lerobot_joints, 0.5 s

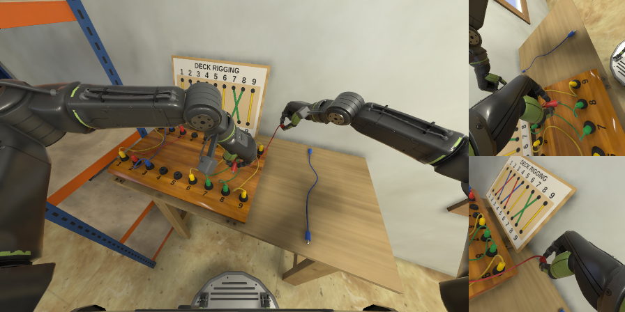R joints 87 55 -84 99 64 -41 40, 607 -193 172, 27 23 -94, 91 27 33, 3, tips 16 35 124, 16 60 126, 6 45 63, -10 43 56, -22 42 51. L joints 105 27 -93 114 89 -63 -5, 409 -3 171, 29 23 -93, -4 97 23, 3, tips 16 -34 124, 16 -60 125, 7 -45 63, -10 -43 55, -22 -42 51. Torso joints 411. Base. Head 0 46. Camera 104 -1 521, 69 0 -72, 0 -100 0
{"right_j1.pos": 87.4, "right_j2.pos": 54.9, "right_j3.pos": -84.5, "right_j4.pos": 99.0, "right_j5.pos": 63.9, "right_j6.pos": -41.3, "right_j7.pos": 39.6, "right_grip.pos": 3, "right_thumb_x.pos": 15.6, "right_thumb_y.pos": 35.2, "right_thumb_z.pos": 124.5, "right_index_x.pos": 16.0, "right_index_y.pos": 60.3, "right_index_z.pos": 125.7, "right_middle_x.pos": 6.3, "right_middle_y.pos": 45.1, "right_middle_z.pos": 62.8, "right_ring_x.pos": -10.1, "right_ring_y.pos": 43.4, "right_ring_z.pos": 55.6, "right_little_x.pos": -22.0, "right_little_y.pos": 41.8, "right_little_z.pos": 50.6, "left_j1.pos": 105.4, "left_j2.pos": 27.1, "left_j3.pos": -93.0, "left_j4.pos": 114.2, "left_j5.pos": 88.9, "left_j6.pos": -63.4, "left_j7.pos": -4.7, "left_grip.pos": 3, "left_thumb_x.pos": 16.3, "left_thumb_y.pos": -34.3, "left_thumb_z.pos": 123.7, "left_index_x.pos": 16.1, "left_index_y.pos": -59.9, "left_index_z.pos": 124.8, "left_middle_x.pos": 6.8, "left_middle_y.pos": -44.8, "left_middle_z.pos": 62.6, "left_ring_x.pos": -10.2, "left_ring_y.pos": -43.1, "left_ring_z.pos": 55.5, "left_little_x.pos": -21.7, "left_little_y.pos": -41.6, "left_little_z.pos": 50.6, "t1.pos": 410.9, "forward.pos": 0.0, "left.pos": 0.0, "turn_left.pos": 0.0, "pan.pos": 0.0, "tilt.pos": 45.9}

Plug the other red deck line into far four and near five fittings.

{"right_j1.pos": 87.4, "right_j2.pos": 55.2, "right_j3.pos": -84.4, "right_j4.pos": 99.4, "right_j5.pos": 63.7, "right_j6.pos": -41.4, "right_j7.pos": 39.8, "right_grip.pos": 0, "right_thumb_x.pos": 15.6, "right_thumb_y.pos": 47.2, "right_thumb_z.pos": 120.1, "right_index_x.pos": 17.8, "right_index_y.pos": 49.1, "right_index_z.pos": 121.8, "right_middle_x.pos": 6.2, "right_middle_y.pos": 45.2, "right_middle_z.pos": 63.0, "right_ring_x.pos": -10.3, "right_ring_y.pos": 43.7, "right_ring_z.pos": 55.5, "right_little_x.pos": -21.6, "right_little_y.pos": 41.9, "right_little_z.pos": 50.6, "left_j1.pos": 105.5, "left_j2.pos": 27.1, "left_j3.pos": -92.9, "left_j4.pos": 114.5, "left_j5.pos": 88.8, "left_j6.pos": -63.5, "left_j7.pos": -4.4, "left_grip.pos": 0, "left_thumb_x.pos": 17.2, "left_thumb_y.pos": -43.3, "left_thumb_z.pos": 121.7, "left_index_x.pos": 16.8, "left_index_y.pos": -50.7, "left_index_z.pos": 121.9, "left_middle_x.pos": 6.7, "left_middle_y.pos": -44.6, "left_middle_z.pos": 63.4, "left_ring_x.pos": -10.5, "left_ring_y.pos": -43.1, "left_ring_z.pos": 55.5, "left_little_x.pos": -21.0, "left_little_y.pos": -40.7, "left_little_z.pos": 51.4, "t1.pos": 411.1, "forward.pos": -7.9, "left.pos": -7.0, "turn_left.pos": 3.8, "pan.pos": -0.1, "tilt.pos": 45.8}
